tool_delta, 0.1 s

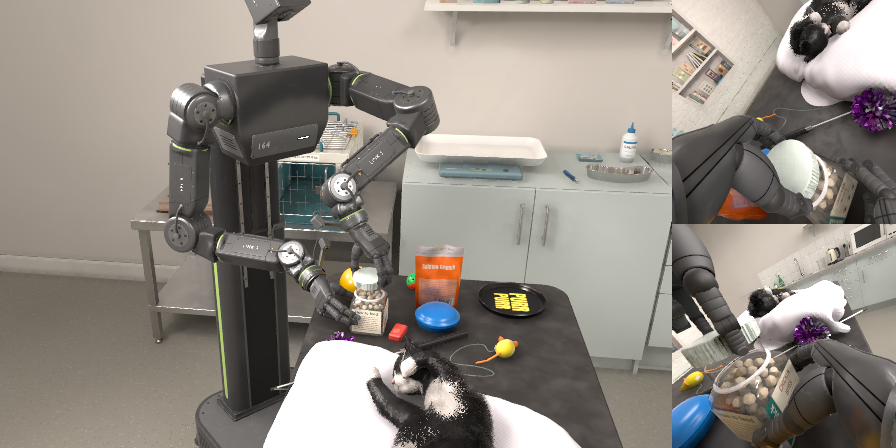R 43 741 1239, 89 42 -17, -19 0 -98, 69, tips 13 -4 105, 20 78 106, 5 78 106, -8 36 47, -18 35 43. L 68 661 1233, 0 100 0, -76 0 65, 59, tips 13 -1 105, 20 -73 105, 5 -73 105, -8 -36 47, -18 -35 43. Camera 783, 0 40 92, 100 1 0

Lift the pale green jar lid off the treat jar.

R500500500500500500485t501531500i499484500m500482498r500499500l500499501 L500500500500500500485t501466496i498516499m500518496r500500500l500500501
